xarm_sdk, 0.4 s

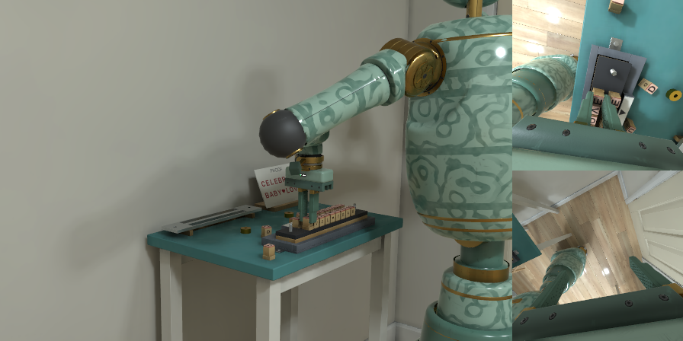R 339 -458 342, 0 0 -100, 0 -100 0, 110. L 293 288 68, 0 0 -100, 98 19 0, 17. Base. Camera -787 1314 438, 77 -62 -17, -62 -78 1
right.set_servo_cartesian([338.8, -457.6, 342.2, 179.9, -0.1, 0.2])
right.set_gripper_position(850)
left.set_servo_cartesian([293.4, 288.2, 67.7, 180.0, 0.1, 101.1])
left.set_gripper_position(130)
base.move(0.0, 0.0, 0.0)

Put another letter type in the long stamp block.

right.set_servo_cartesian([339.0, -457.6, 342.2, 179.9, -0.1, 0.2])
left.set_servo_cartesian([292.9, 288.8, 60.1, 179.9, 0.0, 101.1])
left.set_gripper_position(0)
base.move(-0.1, 0.1, 0.0)
